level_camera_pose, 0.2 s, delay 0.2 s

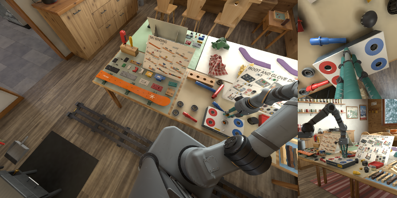R 602 756 235, 0 100 0, 99 0 -17, 25. Base. Camera 827, 0 90 44, 100 0 0
R651689309500600500599500483025 B500500500

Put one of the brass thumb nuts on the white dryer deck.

R650689309500600500555500417010
